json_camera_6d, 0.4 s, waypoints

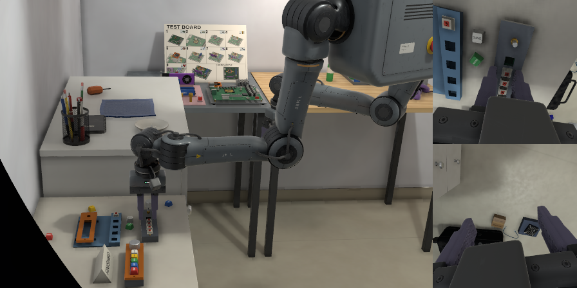R 214 -10 2089, -4 93 37, 85 -17 50, 94. L -188 191 1631, -4 93 38, 99 -2 15, 25. Base. Camera 1641, 4 -93 -37
{"right": {"position": [0.214, -0.010, 2.089], "rotation": [-0.524, -0.338, 0.782, 0.851, -0.166, 0.498], "gripper": 0.094}, "left": {"position": [-0.188, 0.191, 1.631], "rotation": [-0.144, -0.379, 0.914, 0.989, -0.016, 0.149], "gripper": 0.025}, "base": [0.000, 0.000, 0.000]}

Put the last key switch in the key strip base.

{"right": {"position": [0.214, -0.010, 2.090], "rotation": [-0.524, -0.338, 0.782, 0.851, -0.166, 0.498], "gripper": 0.094}, "left": {"position": [-0.253, 0.166, 1.653], "rotation": [-0.144, -0.370, 0.918, 0.989, -0.024, 0.146], "gripper": 0.025}, "base": [0.000, 0.000, 0.000]}
